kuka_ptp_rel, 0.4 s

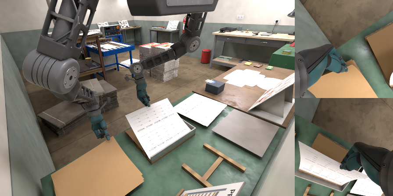R joints 13 13 -76 85 35 -86 75, 135 28 976, -83 4 -55, 54 -13 -83, 0, tips 15 39 126, 17 53 126, 6 44 66, -10 42 59. L joints -11 39 -39 84 35 -69 31, 137 303 896, -82 1 -57, -57 -7 82, 0, tips 14 -38 126, 17 -49 125, 6 -44 71, -10 -40 63. Torso joints 723. Base. Camera -438 484 1465, 67 -53 -51, -64 -77 -4

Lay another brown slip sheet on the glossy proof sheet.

R: PTP_REL {A1 0.76, A2 -7.23, A3 0.66, A4 -20.35, A5 0.19, A6 10.63, A7 -7.92}
L: PTP_REL {A1 0.26, A2 0.95, A3 0.59, A4 2.14, A5 0.70, A6 -1.89, A7 0.34}
L: SET_middle({middle_x 0.0, middle_y -0.1, middle_z -5.1})
L: SET_ring({ring_x 0.0, ring_y -1.1, ring_z -3.6})
